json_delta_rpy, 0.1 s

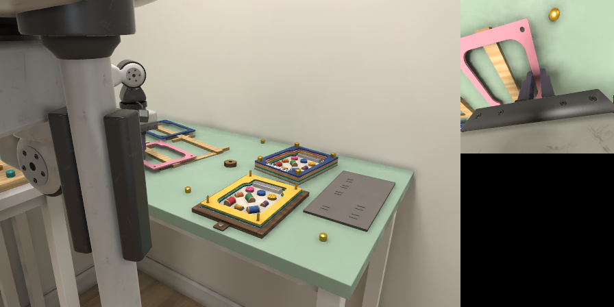R 622 90 21, 0 0 -100, -84 54 0, 14. Base. Camera -205 -377 371, 91 23 -35, 25 -97 1

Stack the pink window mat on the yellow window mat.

{"arm": {"position": {"x": 0.0, "y": 0.0, "z": 5.5}, "grip": 0.07}}
